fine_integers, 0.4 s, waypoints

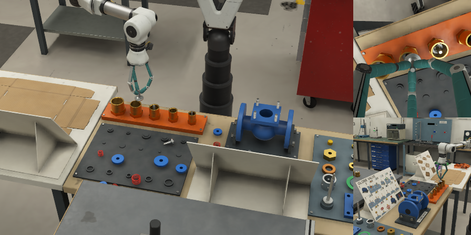R 391 -252 132, 2 -4 -100, 76 65 -1, 7, tips 0 -9 199, 9 4 199, -10 5 199. Base. Camera 2019 329 1445, -74 -19 -65, -24 97 -2
39096,-25212,13187,13053,28176,-435,699,0,-889,19881,887,437,19897,-954,529,19938,0,0,0

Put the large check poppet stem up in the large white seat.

39175,-26347,12844,13118,28229,-287,0,0,-142,19630,-565,-106,19354,492,-113,19392,82,-502,-5
